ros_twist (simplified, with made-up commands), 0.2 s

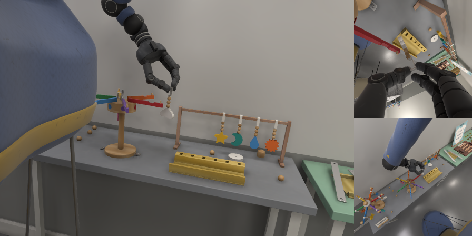R 671 -166 277, -22 -63 -74, 69 -64 34, 4, tips 0 -16 176, 15 14 178, -15 6 176. Base. Camera -210 -390 404, 94 20 -26, 23 -97 9

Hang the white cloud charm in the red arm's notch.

twist: {linear: {x: 0.036, y: 0.153, z: -0.037}, angular: {x: 0.00, y: -0.01, z: 1.28}}
gripper: {position: 0.000}
thumb: {thumb_x: 0.000, thumb_y: 0.000, thumb_z: 0.000}
index: {index_x: 0.000, index_y: 0.000, index_z: 0.000}
middle: {middle_x: 0.000, middle_y: 0.000, middle_z: 0.000}
cmd_vel: {linear: {x: 0.000, y: 0.000}, angular: {z: 0.00}}
